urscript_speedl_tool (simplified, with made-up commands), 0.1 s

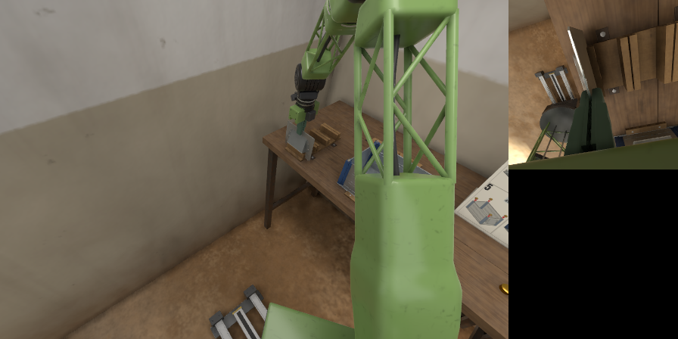R 186 602 763, 0 100 0, 80 0 59, 1. Camera 706, 0 73 69, 100 0 0

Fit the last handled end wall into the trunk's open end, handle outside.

speedl(in_tool([-0.001, 0.001, -0.145, 0.00, 0.00, 0.00]), a=5)
rq_move(255)
